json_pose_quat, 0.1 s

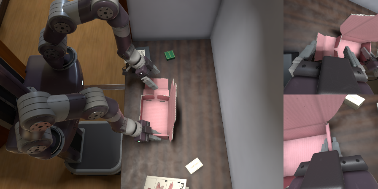R 476 -107 30, 73 -8 -67, -7 -100 4, 14. L 471 161 114, 58 -24 -78, -10 -97 22, 94. Base. Camera 468 -394 1119, -6 43 -90, 100 1 -6
{"right": {"position": [0.476, -0.107, 0.030], "rotation": [0.034, 0.914, -0.026, 0.403], "gripper": 0.014}, "left": {"position": [0.471, 0.161, 0.114], "rotation": [0.123, 0.943, -0.014, 0.308], "gripper": 0.094}, "base": [0.000, 0.000, 0.000]}

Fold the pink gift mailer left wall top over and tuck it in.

{"right": {"position": [0.476, -0.107, 0.020], "rotation": [0.048, 0.905, -0.022, 0.423], "gripper": 0.005}, "left": {"position": [0.477, 0.179, 0.109], "rotation": [0.218, 0.930, 0.033, 0.293]}}
